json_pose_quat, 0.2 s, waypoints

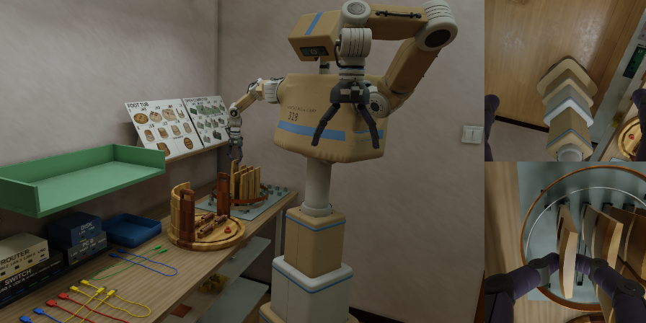R -50 -719 225, 0 0 -100, -46 89 0, 7, tips 0 -11 145, 0 12 146. L 335 399 561, 0 0 -100, 77 -64 0, 126, tips 0 75 146, 0 -74 147. Base. Camera 1030 982 716, -54 -81 -24, -84 55 2
{"right": {"position": [-0.050, -0.719, 0.225], "rotation": [0.002, 0.238, -0.971, 0.001], "gripper": 0.007, "thumb": [0.000, -0.011, 0.145], "index": [0.000, 0.012, 0.146]}, "left": {"position": [0.335, 0.399, 0.561], "rotation": [0.000, 0.906, 0.423, 0.000], "gripper": 0.126, "thumb": [0.000, 0.075, 0.146], "index": [0.000, -0.074, 0.147]}, "base": [0.000, 0.000, 0.000]}

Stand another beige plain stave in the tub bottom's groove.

{"right": {"position": [-0.019, -0.695, 0.263], "rotation": [0.001, 0.234, -0.972, 0.000], "gripper": 0.000, "thumb": [0.000, 0.019, 0.125], "index": [0.000, -0.031, 0.114]}, "left": {"position": [0.335, 0.400, 0.561], "rotation": [0.001, 0.906, 0.423, 0.000]}}
